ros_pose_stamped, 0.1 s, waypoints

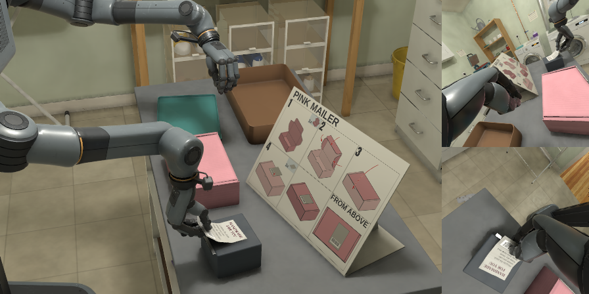R 627 -247 112, 56 25 -79, -72 -33 -61, 0, tips 17 39 123, 24 51 124, 6 53 123, -13 49 121. L 647 243 208, 9 -35 -93, -65 69 -32, 0, tips 16 -43 122, 24 -53 125, 6 -52 125, -13 -52 121. Base. Camera 719 -1290 1044, -4 83 -56, 100 4 -1
right_pose: {position: {x: 0.6269, y: -0.2468, z: 0.1124}, orientation: {x: -0.797, y: 0.511, z: -0.178, w: 0.269}}
right_gripper: {position: 0.0000}
right_thumb: {thumb_x: 0.0165, thumb_y: 0.0394, thumb_z: 0.1228}
right_index: {index_x: 0.0239, index_y: 0.0514, index_z: 0.1242}
right_middle: {middle_x: 0.0056, middle_y: 0.0534, middle_z: 0.1233}
right_ring: {ring_x: -0.0127, ring_y: 0.0488, ring_z: 0.1210}
left_pose: {position: {x: 0.6466, y: 0.2427, z: 0.2083}, orientation: {x: 0.350, y: -0.919, z: 0.181, w: 0.021}}
left_gripper: {position: 0.0000}
left_thumb: {thumb_x: 0.0158, thumb_y: -0.0430, thumb_z: 0.1222}
left_index: {index_x: 0.0240, index_y: -0.0533, index_z: 0.1247}
left_middle: {middle_x: 0.0056, middle_y: -0.0517, middle_z: 0.1249}
left_ring: {ring_x: -0.0130, ring_y: -0.0515, ring_z: 0.1207}
base: {forward: 0.0000, left: 0.0000, turn_left: 0.000}

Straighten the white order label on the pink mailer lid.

right_pose: {position: {x: 0.6349, y: -0.2434, z: 0.1342}, orientation: {x: -0.798, y: 0.510, z: -0.177, w: 0.268}}
right_thumb: {thumb_x: 0.0178, thumb_y: 0.0503, thumb_z: 0.1189}
right_index: {index_x: 0.0231, index_y: 0.0451, index_z: 0.1217}
right_middle: {middle_x: 0.0056, middle_y: 0.0510, middle_z: 0.1222}
right_ring: {ring_x: -0.0130, ring_y: 0.0486, ring_z: 0.1210}
left_pose: {position: {x: 0.6463, y: 0.2427, z: 0.2085}, orientation: {x: 0.355, y: -0.917, z: 0.180, w: 0.021}}
left_thumb: {thumb_x: 0.0163, thumb_y: -0.0442, thumb_z: 0.1222}
left_index: {index_x: 0.0240, index_y: -0.0511, index_z: 0.1241}
left_middle: {middle_x: 0.0056, middle_y: -0.0501, middle_z: 0.1248}
left_ring: {ring_x: -0.0135, ring_y: -0.0521, ring_z: 0.1207}
base: {forward: -0.0008, left: 0.0000, turn_left: 0.000}
